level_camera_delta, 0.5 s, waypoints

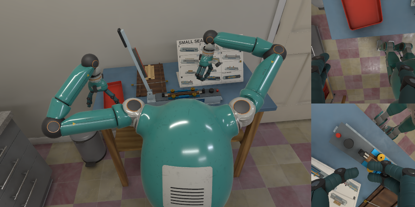R 220 668 947, -7 100 -6, -71 -9 -70, 14, tips 0 -16 129, 12 15 131, -12 15 131. L -312 652 766, 0 100 0, 100 0 -8, 126, tips 0 75 145, 12 -74 147, -12 -74 147. Base. Camera 826, -5 66 75, 100 8 0

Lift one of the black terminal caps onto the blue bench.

R499575497500501499501t500501500i500500500m500500500 L500500500 B500500500
